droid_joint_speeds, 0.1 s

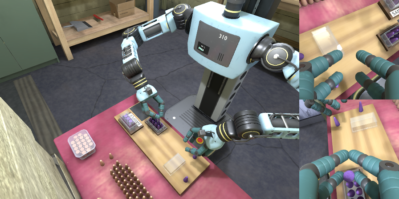R joints 62 37 -69 102 96 -58 67, 455 31 138, -2 73 -68, 97 -15 -19, 0, tips 19 -7 130, 19 6 130, -19 14 132, -19 -15 132. L joints 30 81 -42 129 81 -49 104, 441 207 118, 39 -47 -79, -52 -82 23, 18, tips 19 17 131, 19 -17 131, -19 -17 131, -19 17 131. Torso joints 436. Base. Camera 760 349 710, -43 -52 -73, -78 63 0

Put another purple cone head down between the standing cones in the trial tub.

[0.27, -0.22, -0.25, 0.05, -0.42, -0.30, 0.11, 1.00, 0.000, 0.000, 0.000, 0.000, 0.000, 0.000, 0.000, 0.000, 0.000, 0.000, 0.000, 0.000, 0.02, -0.01, -0.07, 0.23, -0.61, -0.38, 0.15, 0.84, 0.000, 0.000, 0.000, 0.000, 0.000, 0.000, 0.000, 0.000, 0.000, 0.000, 0.000, 0.000, 0.000, 0.000, 0.000, 0.00]
